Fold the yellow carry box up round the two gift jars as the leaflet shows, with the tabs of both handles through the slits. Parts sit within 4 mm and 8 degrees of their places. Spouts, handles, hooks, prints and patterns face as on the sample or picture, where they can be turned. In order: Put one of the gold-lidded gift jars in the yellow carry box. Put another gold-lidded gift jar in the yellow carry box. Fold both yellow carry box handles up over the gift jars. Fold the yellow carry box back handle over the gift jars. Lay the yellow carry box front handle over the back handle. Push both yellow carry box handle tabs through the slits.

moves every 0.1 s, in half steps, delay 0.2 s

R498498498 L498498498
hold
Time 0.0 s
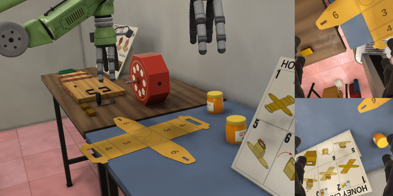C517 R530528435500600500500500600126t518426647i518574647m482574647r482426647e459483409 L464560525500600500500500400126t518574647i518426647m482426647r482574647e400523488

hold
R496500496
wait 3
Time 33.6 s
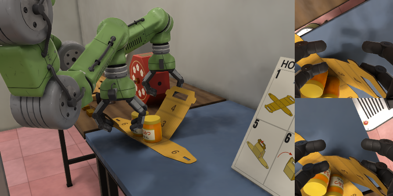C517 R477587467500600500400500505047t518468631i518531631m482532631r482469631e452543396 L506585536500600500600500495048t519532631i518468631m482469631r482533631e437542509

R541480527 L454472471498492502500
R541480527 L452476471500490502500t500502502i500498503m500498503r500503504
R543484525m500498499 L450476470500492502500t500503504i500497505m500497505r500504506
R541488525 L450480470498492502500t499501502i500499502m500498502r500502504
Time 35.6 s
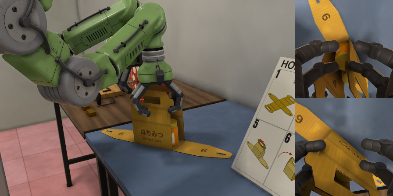C517 R502581471501600496402500478047t518468631i518531631m482531631r482468631e458538413 L486575508500600501585500552015t518519634i518488631m482488631r482512634e412533499

R529534470493484495500 L498502500t500489494i500503499m500503499r500497497
R525540471493490495500 L498502500t500507501i500503499m500503499r500497499
R523542473491490495500 L500502500t500503499r500499500
R523542473491490495500m500499499 L500502500t500500499i500501500m500501500
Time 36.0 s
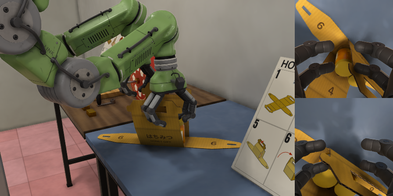C517 R511586464504600491408500461047t518468631i518531631m482532631r482468631e458539413 L486576508500600500585500553021t518518631i518481631m482481631r482522630e413534499

R523540473493490495500 L498502498t500490496i500507498m500507498r500493498
R523540473494492497500 L498502498t500488495i500514494m500514494r500486494
R523540473494492497500m500499500 L498502498t500486493i500519489m500519489r500481489
R523538475494490497500 L500502500i500515491m500516491r500484491
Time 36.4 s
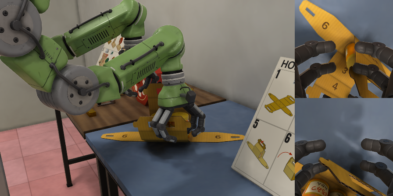C517 R516595458507599487411500454047t518468631i518531631m482532630r482468631e457542412 L487576508500600500585500553022t518520630i518482630m482482630r482521630e413534499

R516530480494492497500 L500502500t500491496i500512494m500513494r500487494
R509518487496496498500 L498502500t500493499i500509498m500509498r500490498
R505508493r500503500 L498502500t500496501i500505501m500505500r500494500
Rm500498501 L498502498t500502505i500498506m500498506r500502505
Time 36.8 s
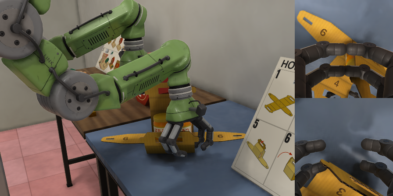C517 R521603453510598483415500448047t518468631i518531631m482532630r482467631e457545412 L487577508500600500585500553000t518509625i518496623m482496624r482508624e413534499

Rr500503500 L500502498t500499504i500500505m500499505r500500505
Rr500504500 L500504498t500497502r500499503
Rr500504499 Lt500495500i500501501m500501501r500497501
R498502498m500499500 L498502500t500498499i500502499m500502499r500498499
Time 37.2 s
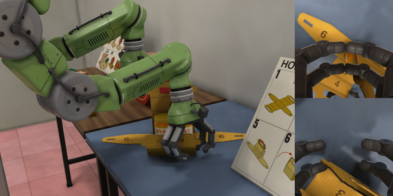C517 R522604452511598483415500447047t518468631i518531631m482531631r482467631e457545412 L486578508500600500585500553000t518509630i518495630m482494630r482509630e413535499

Rr500505499 L498504500t500497498i500505498m500505498r500496498
L498506498
L498508498i500505498
L498508498
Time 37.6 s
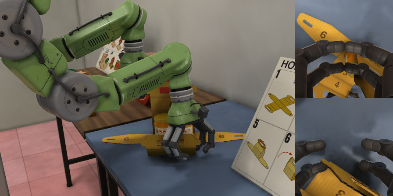C517 R522604452511598483415500447047t518468631i518531631m482531631r482467631e457545412 L486579508500600500585500553000t518507631i518495631m482494631r482508631e413535499

Rr500506499 Lt500498498i500504498
Rm500500499 Li500503498m500503498
hold
Rr500506499 Lr500497498
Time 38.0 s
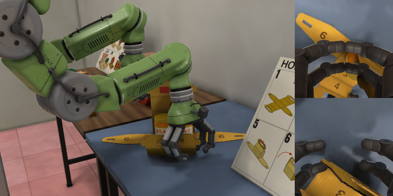C517 R522604452511598483415500447047t518468631i518531631m482531631r482467631e457545412 L486580508500600500585500553000t518508631i518495631m482495631r482508631e412536499

Rr500506499 Li500503498
Rm500499500r500506499 L492500503t500498498
Rr500506499 L487500506
R502498498 L475498511
R506496497r500506499 L466498516500498500500t500499498i500502498m500502498r500498498
R513492494r500506499 L457506513500492500500t500505501i500494500m500495500r500504500
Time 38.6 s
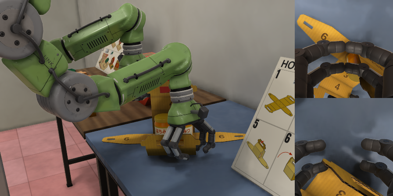C517 R522604452511598483415500447047t518468631i518531631m482532630r482468631e457545412 L485580509500600500585500553000t518508631i518495630m482495631r482508631e411536498

R517488492 L452514504500482500500t500516501i500481501m500482501r500516501
R515480488m500498501 L440528489500462500500t500521501i500476501m500477501r500523501
R511470487 L430542474500444500500t500520499i500477500m500477500r500520500e422510487
R506462481r500504499 L426550466500436500500t500511499e420520491
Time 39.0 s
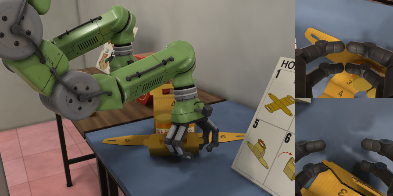C517 R524602451511598483415500447047t518468631i518531631m482532630r482470631e458545413 L477582511500600500581500558007t518513631i518490630m482490631r482512631e403537497

R502454480r500503499e494462497 L430554466500434500500m500493499e425528497
R499450478e491452493 L442564469500434502500i500498500e436528502
R499450476m500501500r500498500 L456570471500436500500
R496452470r500496501 L469560477500450500500t500499500i500501500
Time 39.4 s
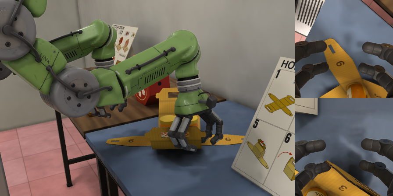C517 R526595447511598483415500447047t518468631i518531631m482530631r482473630e458541413 L462592505500600500548500588048t518532631i518468630m482469631r482531631e386541495

R494448468 L482540486500468500500
R493460473 L491520493498486500500
R494474481 L498506496498496500500
R497488490r500499500
